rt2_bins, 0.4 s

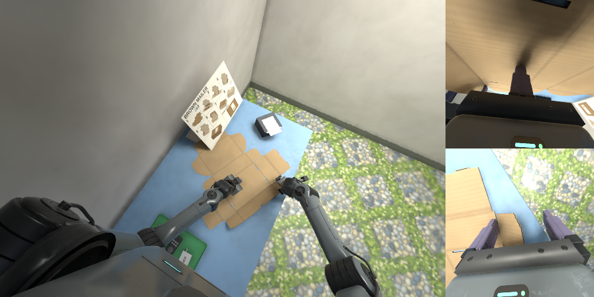R 506 -198 821, 25 -11 -96, -42 -91 0, 94. L 406 33 820, 50 -23 -83, 43 90 0, 0. Base. Camera 209 28 1773, 32 18 -93, 49 -87 0

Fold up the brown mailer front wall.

0 127 125 128 128 128 128 1 128 128 128 128 128 128 254 128 128 128
